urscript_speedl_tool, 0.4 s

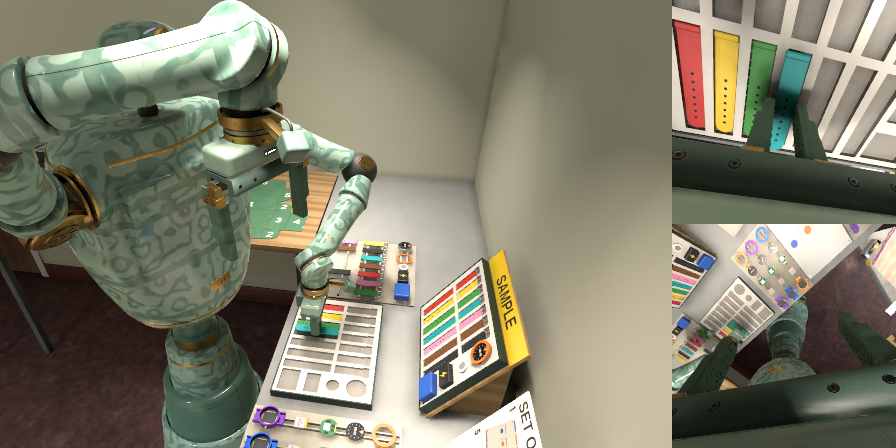R -89 303 458, 3 100 -2, -64 0 -77, 110. L -56 841 803, 0 100 0, -17 0 -99, 21. Base. Camera 885, 0 55 84, 100 1 0

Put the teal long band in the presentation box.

speedl(in_tool([0.000, 0.000, 0.000, 0.00, 0.00, 0.00]), a=5) # right
rq_move(0) # right
speedl(in_tool([-0.001, 0.006, 0.008, 0.00, 0.00, 0.00]), a=5) # left
rq_move(229) # left
set_base([0.000, 0.000, 0.000])
